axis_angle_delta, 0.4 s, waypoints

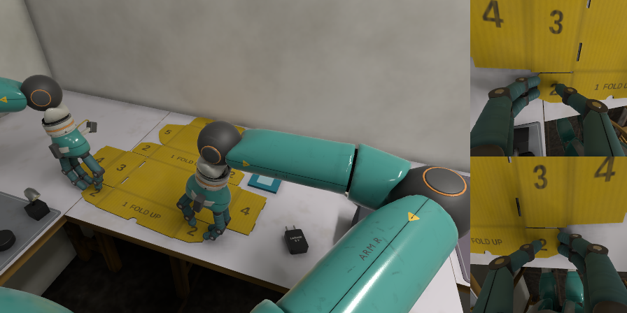R 441 -113 22, 5 20 -98, -23 -95 -20, 24, tips 0 -19 145, 12 22 148, -12 22 148. L 512 181 21, -4 -20 -98, -22 -96 20, 23, tips 0 19 146, 12 -21 147, -12 -21 147. Base. Camera 45 -250 537, 77 13 -62, 18 -98 2

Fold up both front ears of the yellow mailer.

right position: 0.3 1.3 2.8; rotation: 0.97 -0.26 0.04 0.5; gripper: 1.2; thumb: 0.0 0.0 0.0; index: 0.0 -0.5 -0.1; middle: 0.0 -0.5 -0.1
left position: -0.3 -1.2 2.8; rotation: -0.94 0.23 -0.24 0.5; gripper: 1.1; thumb: 0.0 0.0 0.0; index: 0.0 0.3 0.0; middle: 0.0 0.4 0.0
base: 0.0 0.0 0.0
